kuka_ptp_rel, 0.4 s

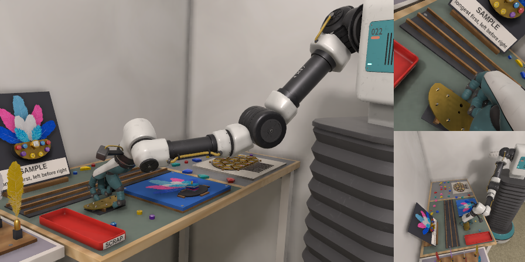R joints 37 4 48 -30 -66 65, 601 -354 8, 0 0 -100, 53 -85 0, 34, tips 15 13 111, 16 81 112, 7 43 74, -10 40 66, -21 39 59. Torso joints 388. Base. Camera 773 642 391, -38 -91 -18, -92 38 4

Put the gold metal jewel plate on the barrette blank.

PTP_REL {A1 0.03, A2 0.01, A3 -0.08, A4 0.00, A5 0.03, A6 0.01}
GRIP(28.6)
SET_thumb({thumb_x -1.0, thumb_y 0.7, thumb_z 2.9})
SET_index({index_x -1.0, index_y -1.4, index_z 2.4})
SET_middle({middle_x 0.0, middle_y 0.0, middle_z -2.1})
SET_ring({ring_x 0.0, ring_y 1.0, ring_z -1.7})
SET_little({little_x -0.3, little_y 0.0, little_z -1.1})
